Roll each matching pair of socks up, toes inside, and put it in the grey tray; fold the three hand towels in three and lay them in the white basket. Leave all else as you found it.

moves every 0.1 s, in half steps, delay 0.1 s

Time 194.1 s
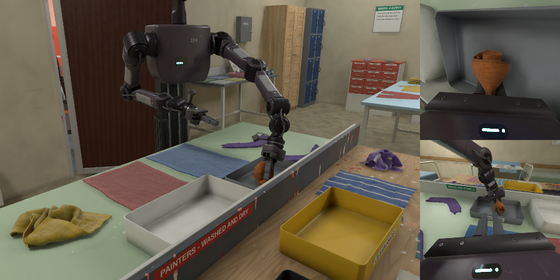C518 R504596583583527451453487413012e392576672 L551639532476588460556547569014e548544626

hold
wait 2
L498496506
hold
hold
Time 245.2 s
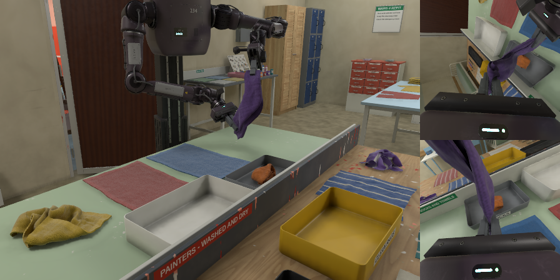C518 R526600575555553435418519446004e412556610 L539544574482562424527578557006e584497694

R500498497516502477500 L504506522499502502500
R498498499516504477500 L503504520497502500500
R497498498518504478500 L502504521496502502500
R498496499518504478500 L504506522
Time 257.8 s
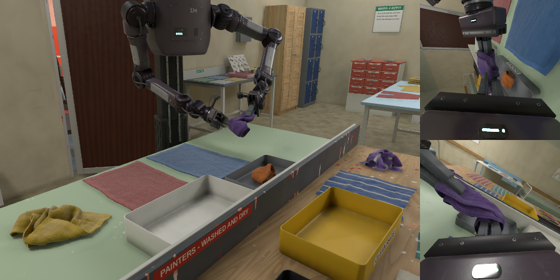C518 R527597572584525451466453419004e414555652 L536591588461541418519591537006e579511699

R497500500527508483500e501502498 L492506494504500498500
R496500502530508482500e497502493 L495506494
R497498500530508482500 L495506494502500497500
R497498500530510482500e503500500 L495506494505500496500
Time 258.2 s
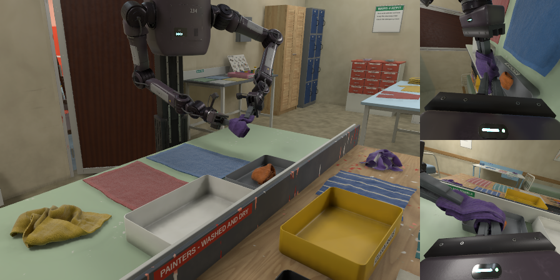C518 R527597572584524452457476413004e413556652 L535593586461543419519590539006e579512698

R496498502527508483500e496502492 L494506495
R497498500523506485500 L494504495501500498500
R497498500517506490500e504500498 L494504498501500498500
R497498500512504494500 L496502499
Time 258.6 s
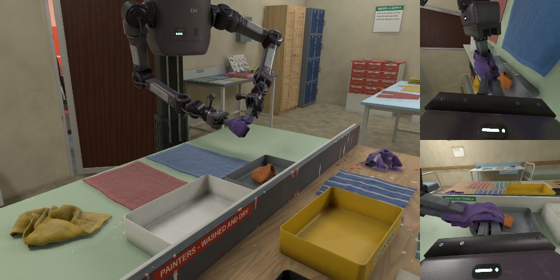C518 R527597572584524452450499413004e413556652 L534594585462546420521589541006e579513696

L497500500501500498500
L497500500
hold
hold
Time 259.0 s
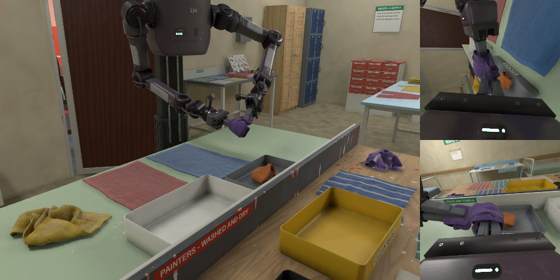C518 R527597572584524451449505414004e413556652 L534595584463547420522588542006e579513696

hold
hold
hold
L496498502
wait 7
L497500500500500500534
hold
hold
hold
hold
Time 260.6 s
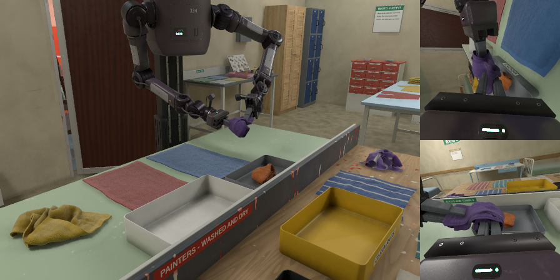C518 R527597572584524451449505414004e413556652 L534595584462547420522588542019e579513696

hold
hold
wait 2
L501498506
L505498511500498500500
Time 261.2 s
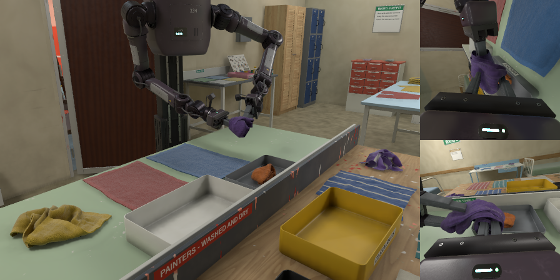C518 R527597572584524451449505414004e413556652 L534595584462547420522588542040e579513696

L512496521
L518494530
L518490533504502498500
L518484530511504495500
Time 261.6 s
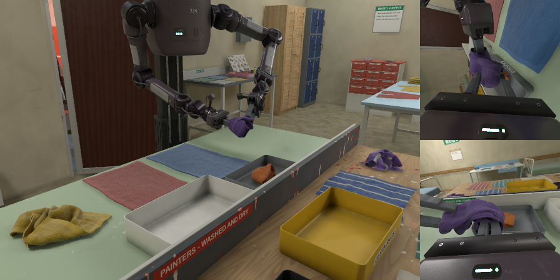C518 R527597572584524451449505414004e413556652 L538594590463548420521588542040e579511699

L517474525517506493500
L513466519520506492500
L510464510521506491500
L508468503523506492500
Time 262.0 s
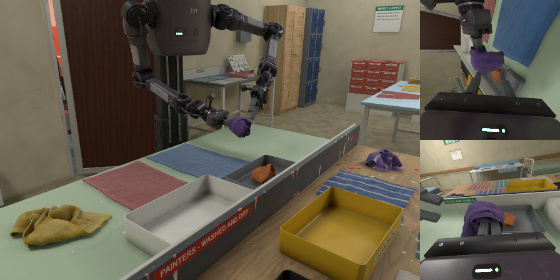C518 R527597572584524451449505414004e413556652 L542588595463559429528581553040e581503704

L505472494523506492500
L503474485523504492500
L499474477521504491500
L498476472521504491500
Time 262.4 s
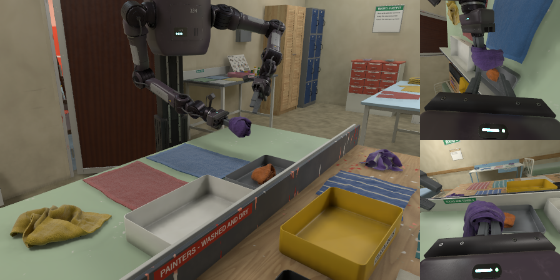C518 R527597572584524451449505414004e413556652 L543582592465573441534568564040e582500701

L497480466520504492500
L494482464520504492500
L493484468516504495500e504498436
L493490475511502495500e502494452
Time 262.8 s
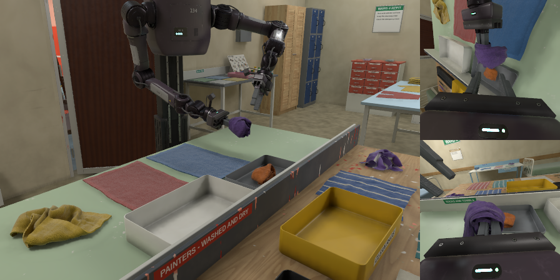C518 R527597572584524451449505414004e413556652 L543578585467583454540556572040e583501688

L494494488e499502474
R498498503
hold
hold
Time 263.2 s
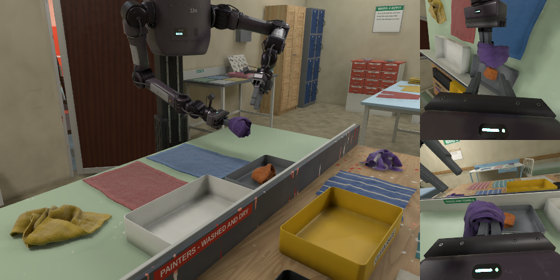C518 R527597572584524451449505414004e413556652 L542577582468585457541553574040e583501682

hold
hold
hold
hold
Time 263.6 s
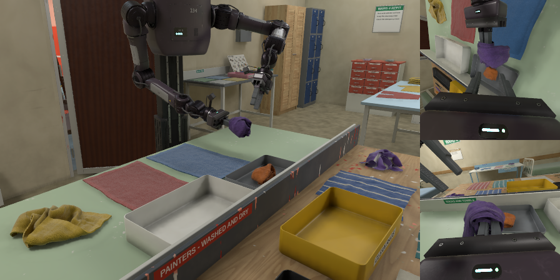C518 R527597572584524451449505414004e413556652 L542578582468585457541553574040e583501682

hold
hold
hold
hold
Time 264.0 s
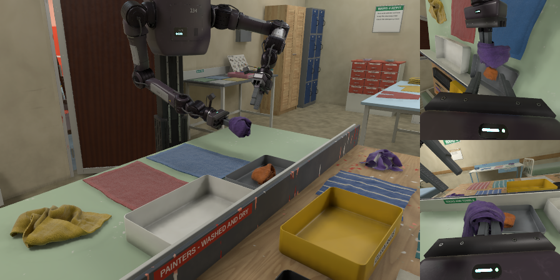C518 R527597572584524451449505414004e413556652 L542577582468585457541553574040e583501682

hold
hold
hold
hold
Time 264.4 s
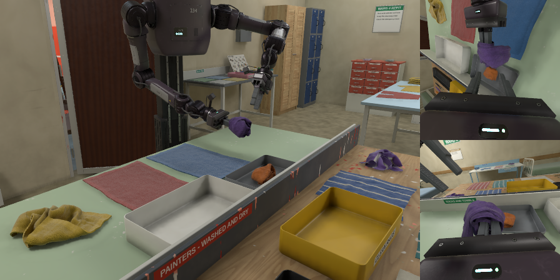C518 R527597572584524451449505414004e413556652 L542577582468585457541553574040e583501682

hold
hold
hold
hold
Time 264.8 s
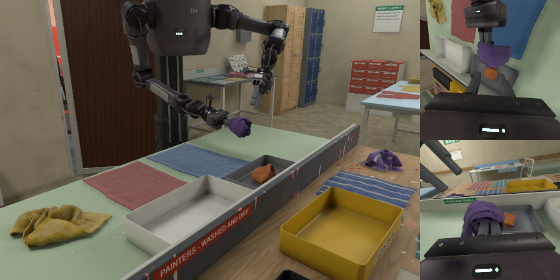C518 R527597572584524451449505414004e413556652 L542577582468585457541553574040e583501682

hold
hold
hold
hold
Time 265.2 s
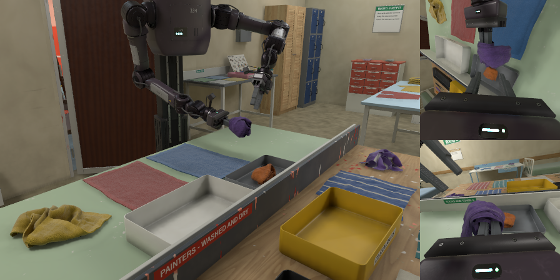C518 R527597572584524451449505414004e413556652 L542577582468585457541553574040e583501682

hold
hold
hold
hold
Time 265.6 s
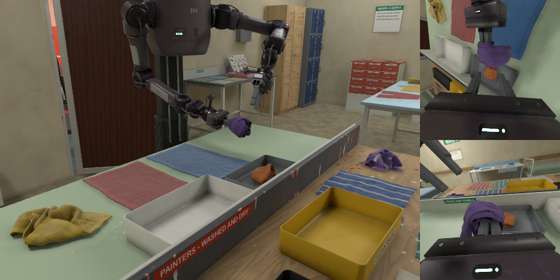C518 R527597572584524451449505414004e413556652 L542577582468585457541553574040e583501682

hold
hold
hold
hold
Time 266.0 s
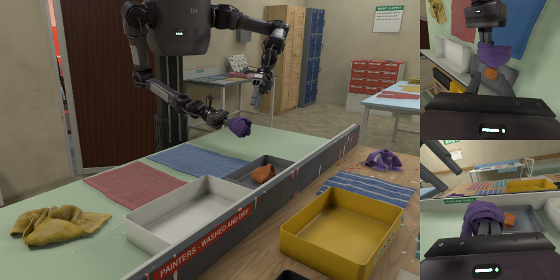C518 R527597572584524451449505414004e413556652 L542577582468585457541553574040e583501682

L494502495503502500540
L487506491506502499540
L480512483508502496540
L477516481512502494540
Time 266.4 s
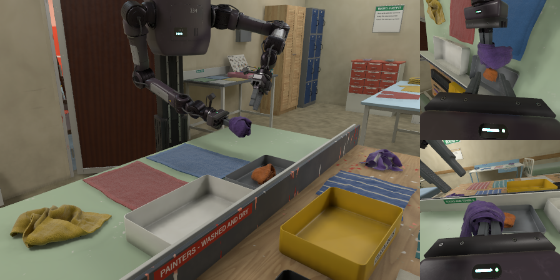C518 R527597572584524451449505414004e413556652 L541579581468586460542551575044e583502679

L474520481514504495540
L476524482514504495540
L479526488514502495530
L483528493515502493500
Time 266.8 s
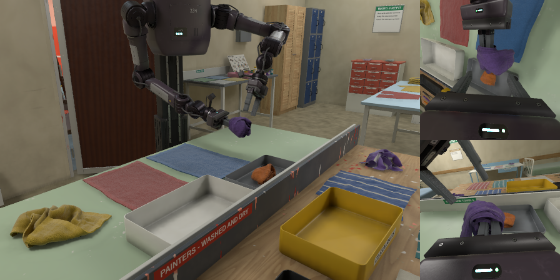C518 R527597572584524451449505414004e413556652 L536584576471591470546541579080e581504668

L488532496515502493500
L488536499516502492500
L490538500516500492500
L491538499514500495500
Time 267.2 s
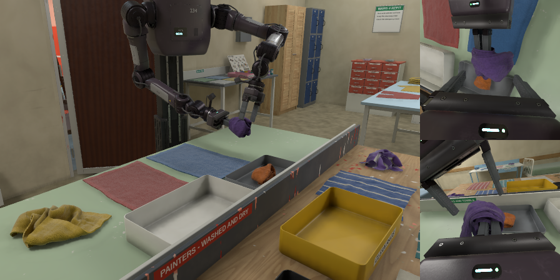C518 R527597572584524451449505414004e413556652 L534592575475595481549529582110e576507657

L491538499e482508470
L490536497501500498500
L490532497
L490528497
